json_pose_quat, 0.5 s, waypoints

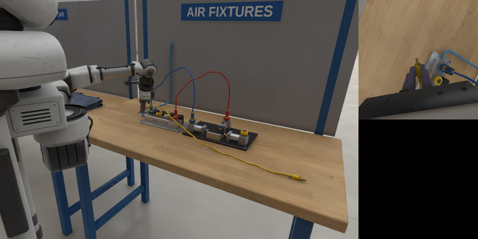R 660 387 114, 2 35 -94, 41 85 33, 14. Camera 156 -655 490, 54 77 -35, 83 -56 2
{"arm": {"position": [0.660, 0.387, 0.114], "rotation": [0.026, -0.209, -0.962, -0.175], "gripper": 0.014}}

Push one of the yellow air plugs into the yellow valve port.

{"arm": {"position": [0.710, 0.398, 0.137], "rotation": [-0.186, 0.008, -0.972, -0.145], "gripper": 0.000}}
